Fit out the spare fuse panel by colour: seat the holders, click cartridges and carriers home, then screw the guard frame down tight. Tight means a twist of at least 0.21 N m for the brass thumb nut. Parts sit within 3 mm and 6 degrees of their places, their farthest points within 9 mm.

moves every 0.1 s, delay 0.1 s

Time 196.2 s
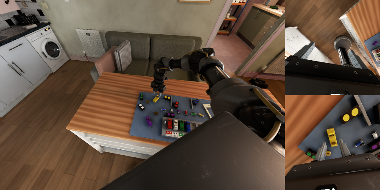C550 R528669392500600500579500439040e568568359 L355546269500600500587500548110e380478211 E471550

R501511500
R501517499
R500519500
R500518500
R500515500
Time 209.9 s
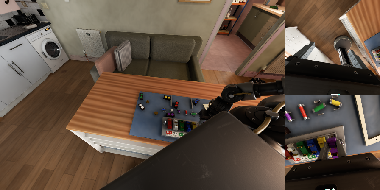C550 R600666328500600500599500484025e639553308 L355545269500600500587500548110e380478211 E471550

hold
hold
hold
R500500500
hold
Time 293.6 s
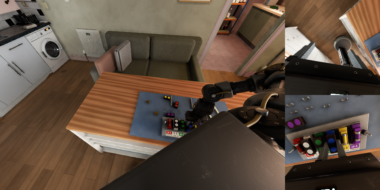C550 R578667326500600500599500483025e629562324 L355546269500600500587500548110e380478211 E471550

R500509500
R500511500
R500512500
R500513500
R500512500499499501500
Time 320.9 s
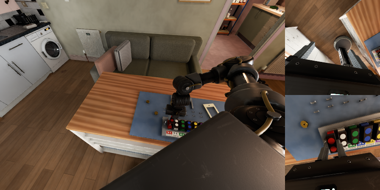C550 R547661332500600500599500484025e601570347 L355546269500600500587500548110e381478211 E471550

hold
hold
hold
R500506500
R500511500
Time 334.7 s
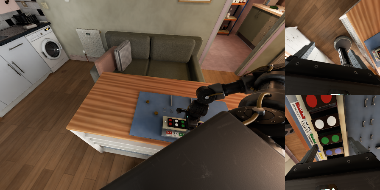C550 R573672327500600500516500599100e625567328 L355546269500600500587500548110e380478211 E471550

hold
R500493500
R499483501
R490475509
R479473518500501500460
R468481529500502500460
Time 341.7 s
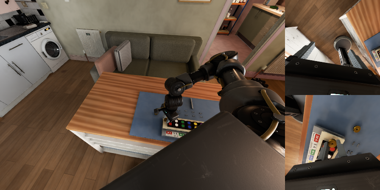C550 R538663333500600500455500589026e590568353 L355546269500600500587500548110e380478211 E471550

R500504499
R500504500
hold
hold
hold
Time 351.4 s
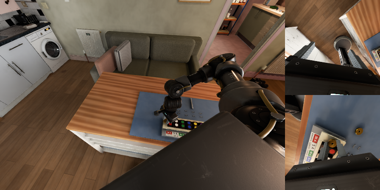C550 R539667333500600500470500595026e590571352 L355546269500600500587500548110e380478211 E471550

R500499500500558500500
R500499500500559500500
R500499500500558500500
R500499500500558500500e499498501
R500499500500558500500
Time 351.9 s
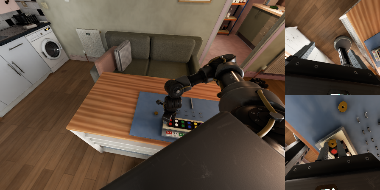C550 R539667333500600500566500575026e590571352 L355546269500600500587500548110e380478211 E471550

R500499500500558500500
R500499500500558500500
R500499500500558500500
R500499500500558500500e500500500
R500499500500558500500
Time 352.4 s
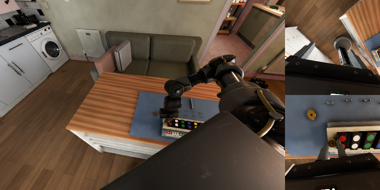C550 R539667333500600500600500493026e591572352 L355546269500600500587500548110e380478211 E471550

R500499500500558500500
R500499500500558500500
R500499500500558500500e500498501
R500499500500558500500
R500499500500558500500
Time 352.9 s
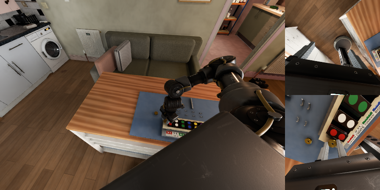C550 R539667333500600500546500411026e591573352 L355546269500600500587500548110e380478211 E471550

R500499500500558500500
R500499500500558500500
R500499500500559500500e501498501
R500499500500558500500
R500499500500558500500
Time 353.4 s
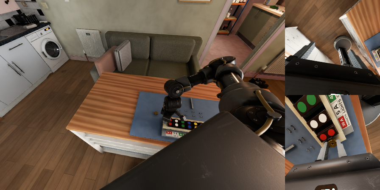C550 R538667333500600500439500421026e590573352 L355546269500600500587500548110e380478211 E471550

R500499500500546500500
R500499500500524500500
hold
hold
hold
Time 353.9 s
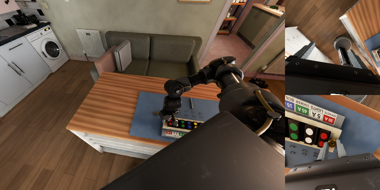C550 R539667333500600500407500462026e591574351 L355546269500600500587500548110e380478211 E471550

hold
R500498500
hold
hold
R500497500500500500510
R500497500500500500509
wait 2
R501501499
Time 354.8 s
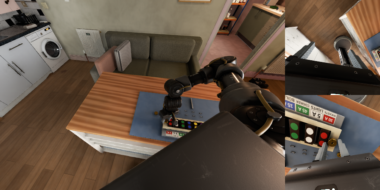C550 R539666333500600500407500462035e591573351 L355546269500600500587500548110e380478211 E471550

hold
R500501500500488500500
R500500500500466500500
R500500500500449500500e500498501
R500500499500443500500
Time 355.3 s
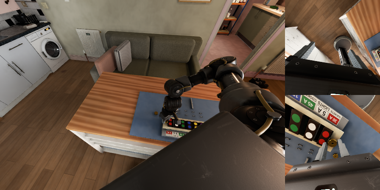C550 R539666333500600500430500429035e591573351 L355546269500600500587500548110e380478211 E471550

R500500500500442500500
R500500500500442500500e499498501
R500500500500442500500
R500500500500441500500
R500500500500442500500
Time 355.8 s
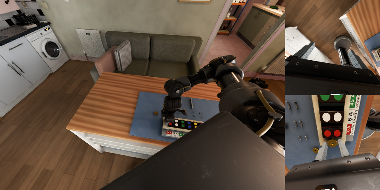C550 R539667333500600500526500403035e591573352 L355546269500600500587500548110e380478211 E471550

R500500500500442500500e499498501
R500499500500442500500
R500499500500442500500
R501500500500442500500e500497501
R501500500500443500500
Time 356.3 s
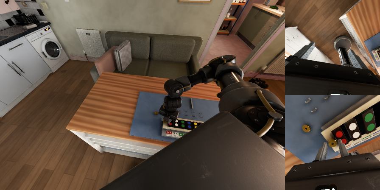C550 R539666333500600500593500462035e590572352 L355546269500600500587500548110e380478211 E471550

R500500500500442500500
R499500499500442501500
R500500500500442501500
R500500500500442500500e499498501
R500500500500442500500
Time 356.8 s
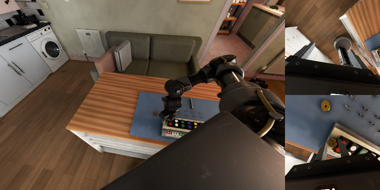C550 R539667333500600500580500560035e591572352 L355546269500600500587500548110e380478211 E471550

R500500500500442500500
R500500500500443500500e499498501
R500500500500442500500
R500499500500441500500
R501500500500442500500
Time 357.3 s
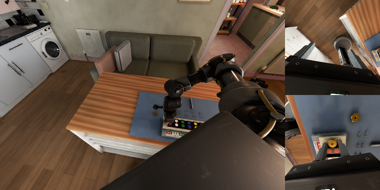C550 R539667333500600500479500598035e590571352 L355546269500600500587500548110e380478211 E471550

R500500500500443500500e501497502
R500500500500442500500
R500499500500442500500
R500500499500442500500
R500500499500455500500e499498501
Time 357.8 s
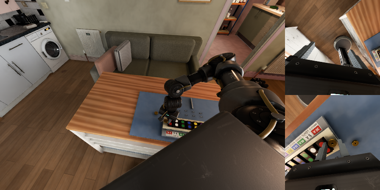C550 R539666333500600500410500543035e590570353 L355546269500600500587500548110e380478211 E471550

R500500500500476500500
hold
hold
hold
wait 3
R500501500
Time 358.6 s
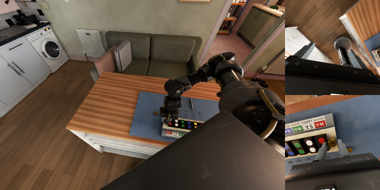C550 R539666333500600500401500513035e589570353 L355546269500600500587500548110e380478211 E471550

hold
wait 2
R500500500500500500465
hold
R500500499
hold
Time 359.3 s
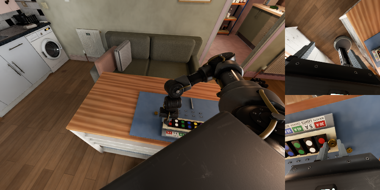C550 R539667333500600500401500513026e589570353 L355546269500600500587500548110e380478211 E471550

hold
hold
R500500499500512500500
R500500499500534500500
R500499499500551500500
R500499499500557500500e501500500
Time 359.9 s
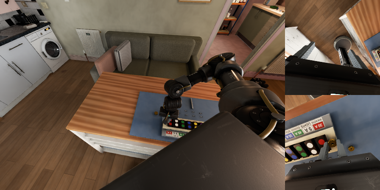C550 R539667333500600500409500541026e589571353 L355546269500600500587500548110e380478211 E471550

R500499499500558500500
R500499499500558500500
R500499499500558500500e501500500
R500499500500558500500
R500499500500558500500
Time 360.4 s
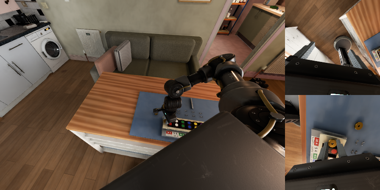C550 R539667333500600500479500598026e590571352 L355546269500600500587500548110e380478211 E471550

R500499500500559500500
R500499500500558500500e501499500
R500499500500558500500
R500499500500558500500
R500499500500558500500
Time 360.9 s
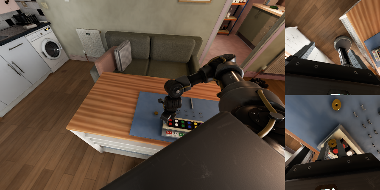C550 R539667333500600500572500569026e590571352 L355546269500600500587500548110e380478211 E471550

R500499500500558500500e500499500
R500499500500558500500
R500499500500558500500
R500499500500558500500
R500499500500558500500e499500500
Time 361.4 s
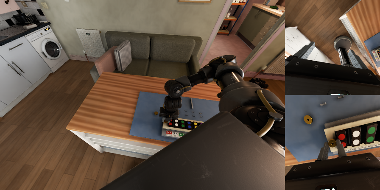C550 R539667333500600500593500464026e591573352 L355546269500600500587500548110e380478211 E471550

R500499500500558500500
R501499500500558500500
R501499500500559500500
R501499500500558500500e499499500
R501499500500558500500
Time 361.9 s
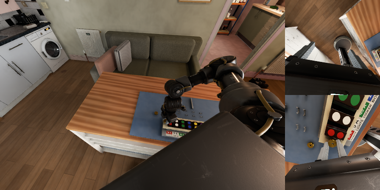C550 R539667333500600500517500401026e591573351 L355546269500600500587500548110e380478211 E471550

R501499500499558500500
R501499500499558500500
R501499500500558500500e500499500
R501499499500558500500
R501499499500546500500
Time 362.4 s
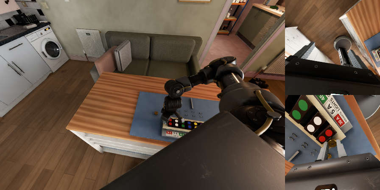C550 R539667333500600500432500427026e591573351 L355546269500600500587500548110e380478211 E471550

R500499499500524500500
R500499499499507500500
hold
R500499499500500500500
hold
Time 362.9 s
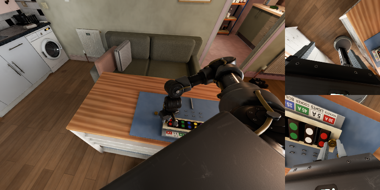C550 R539667333500600500408500461026e591574351 L355546269500600500587500548110e380478211 E471550

hold
R500499499500500500510
R500499499500500500509
hold
R500499500
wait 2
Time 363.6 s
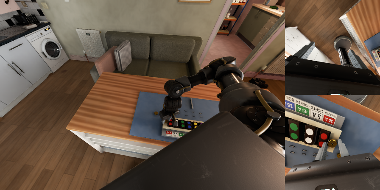C550 R539667333500600500408500461035e591574351 L355546269500600500587500548110e380478211 E471550

R500500500500496500500
R500500500500477500500
R500500500500456500500
R500500500500445500500e499498501
R500500500500443500500
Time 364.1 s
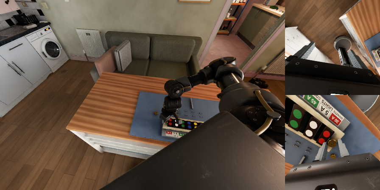C550 R539667333500600500431500428035e591574351 L355546269500600500587500548110e380478211 E471550

R500500500500442500500
R501500500500441500500e500497501
R501500500500442500500
R500499500500443500500
R500500499500443500500
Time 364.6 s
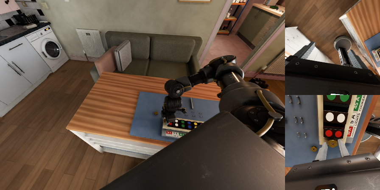C550 R539667333500600500526500404035e591572352 L355546269500600500587500548110e380478211 E471550

R500500500500443500500
R500500500500442500500e499497502
R500499500500441500500
R500500500500442501500
R500500500500442501500
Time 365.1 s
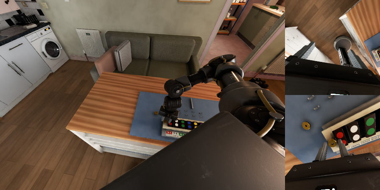C550 R539666333500600500596500473035e590572352 L355546269500600500587500548110e380478211 E471550

R500500500500443500500e499498501
R500500499500442500500
R500500500500443500500
R500500500500442500500
R500500500500442501500e499497501
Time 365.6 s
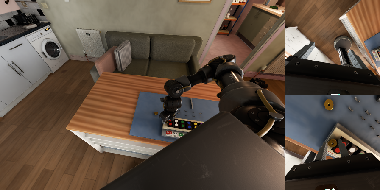C550 R539667333500600500566500575035e590572352 L355546269500600500587500548110e380478211 E471550

R500500500500442501500
R501499500501442501500
R500499500500442500500
R500500500500443500500
R500500500500443500500e498497501
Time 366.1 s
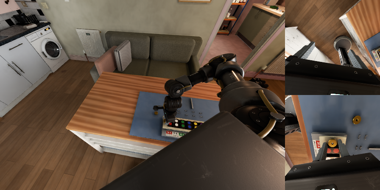C550 R538666333500600500470500595035e590571352 L355546269500600500587500548110e380478211 E471550

R501500500500443500500
R500500500500442500500
R500500499500441500500
R500500500500445501500e498498500
R500500500500465500500
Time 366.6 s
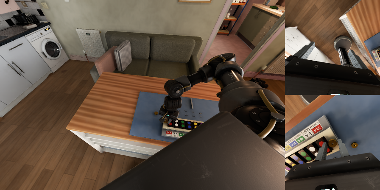C550 R539667333500600500403500525035e590570353 L355546269500600500587500548110e380478211 E471550

R500500500500486500500
hold
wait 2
R500500500500501500465
hold
R500500500500500500500
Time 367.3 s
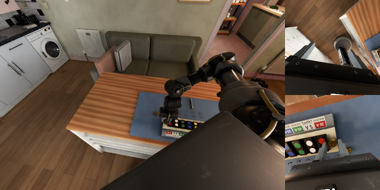C550 R539667333500600500401500514035e589570353 L355546269500600500587500548110e380478211 E471550

hold
hold
hold
hold
hold
hold
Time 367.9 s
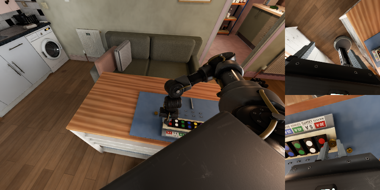C550 R539667333500600500401500513026e589570353 L355546269500600500587500548110e380478211 E471550

hold
R500500500500512500500
R500500500500535500500
R500500500500552500500
R500500500500558500500
R500500500500558500500e500500500
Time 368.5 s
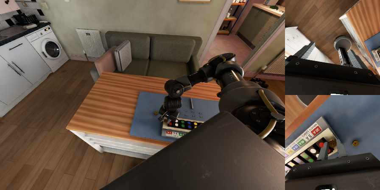C550 R539667333500600500420500561026e590571353 L355546269500600500587500548110e380478211 E471550

R500500500500559500500
R501500500500551500500
R501500500500536500500
R501500500500524500500
R501500500500520500500
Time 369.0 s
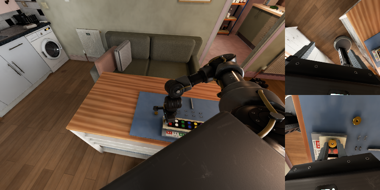C550 R539667333500600500492500600026e591571352 L355546269500600500587500548110e380478211 E471550

R500500500500519500500
R500500500499519500500
R500500500499528500500e498497501
R501500500499543500500
R501500500499554500500
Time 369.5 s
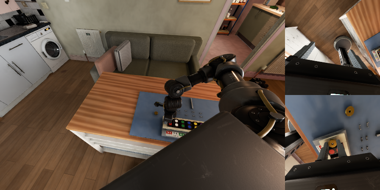C550 R539667333500600500543500590026e590571352 L355546269500600500587500548110e380478211 E471550

R501500499499558500500
R500500499499559500500
R500500499500559500500e499500501
R500500499500559500500
R500500499500559500500
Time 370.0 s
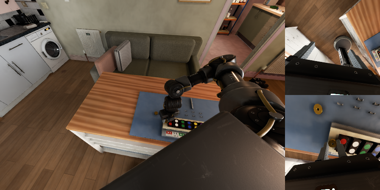C550 R539667333500600500600500509026e590572352 L355546269500600500587500548110e380478211 E471550

R500499499499559500500
R500499499499559500500
R500499499500559500500e500500500
R500499499500560500500
R500499499500555500500
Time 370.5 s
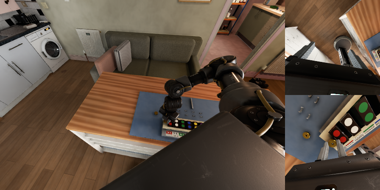C550 R539667333500600500566500425026e591573351 L355546269500600500587500548110e380478211 E471550

R500499499500547500500e500498501
R500499499499540500500
R500499500499537500500
R500499500499537500500
R500499500500537500500
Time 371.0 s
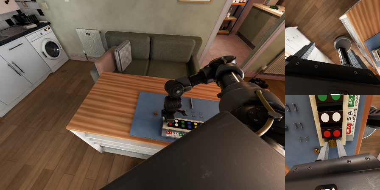C550 R539667333500600500494500400026e591573351 L355546269500600500587500548110e380478211 E471550

R500499500500537500500
R500499500500537500500
R500499500500537500500
R500499500500537500500e500498501
R500499500500537500500
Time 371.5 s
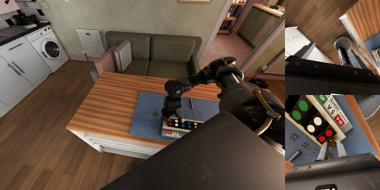C550 R539667333500600500434500425026e591574351 L355546269500600500587500548110e380478211 E471550

R500499500500537500500
R500499500500529500500
R500499500500515500500
hold
hold
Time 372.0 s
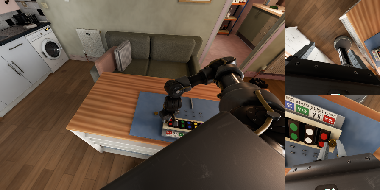C550 R539667333500600500407500462026e591574351 L355546269500600500587500548110e380478211 E471550

hold
hold
hold
R500498500
hold
hold
R500498500500500500510
R500498500500500500509
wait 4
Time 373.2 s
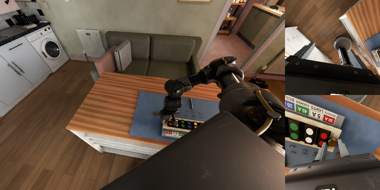C550 R539666333500600500407500462035e591573351 L355546269500600500587500548110e380478211 E471550

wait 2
R500501500500489500500
R500501500500468500500
R500500500500451500500e500498501
R500499500500444500500
R500500500500444500500
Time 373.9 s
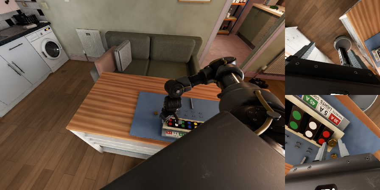C550 R539667333500600500436500423035e591573351 L355546269500600500587500548110e380478211 E471550

R500500499500444500500e499498501
R500500500500444500500
R500500500500444500500
R501500500500445500500
R501500500501445500500e499497501
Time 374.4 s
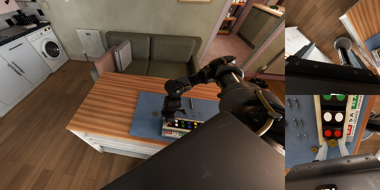C550 R539667333500600500529500404035e591573351 L355546269500600500587500548110e380478211 E471550

R500500500501445500500
R499499500500444500500
R500500500500444500500
R500500500500444500500
R501500500500445500500e499498501
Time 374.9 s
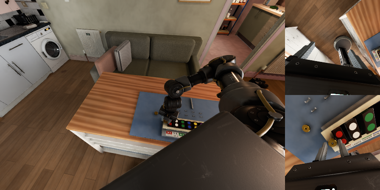C550 R539667333500600500593500462035e591572352 L355546269500600500587500548110e380478211 E471550

R500500500500445500500
R500500500500444500500
R500499500500444500500
R500499500500444500500e500497501
R500500500500444500500
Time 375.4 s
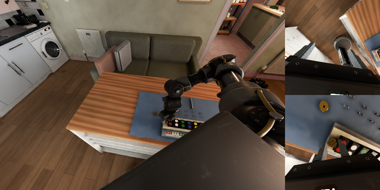C550 R539666333500600500577500564035e590571352 L355546269500600500587500548110e380478211 E471550

R500500500500445500500
R500500500500445500500
R500500500500445500500e499498501
R500500500500445500500
R500500500500444500500
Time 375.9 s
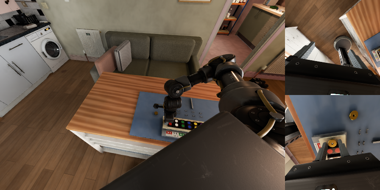C550 R539667333500600500499500600035e590571352 L355546269500600500587500548110e380478211 E471550

R500500499500444500500e500498501
R501500499500444500500
R500499500500444500500
R500500500500456500500
R500500500500477500500
